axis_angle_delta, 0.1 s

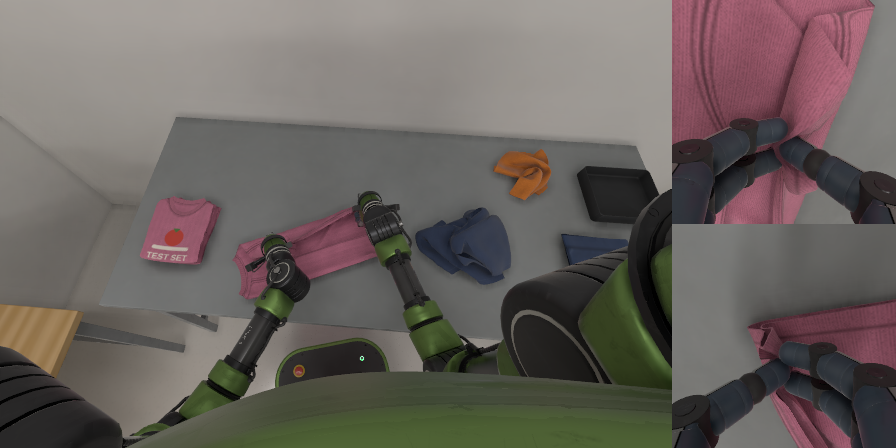R 539 -170 42, 39 7 -92, -92 6 -39, 0, tips 0 -5 141, 12 6 144, -12 6 145. L 450 91 59, 40 7 -92, 87 29 40, 0, tips 0 6 141, 12 -6 144, -12 -7 144. Base. Camera 93 -11 902, 44 -8 -90, -18 -98 0

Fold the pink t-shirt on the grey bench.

right position: -0.5 -0.1 -0.5; rotation: 0.15 -0.99 0.00 1.5; thumb: 0.0 1.7 -0.9; index: 0.0 -1.4 -0.7; middle: 0.0 -1.7 -0.8
left position: -1.4 -0.2 -1.7; rotation: -0.30 -0.53 0.80 2.5; thumb: 0.0 -1.7 -1.0; index: 0.0 1.4 -0.7; middle: 0.0 1.5 -0.7
base: 0.0 0.0 0.0
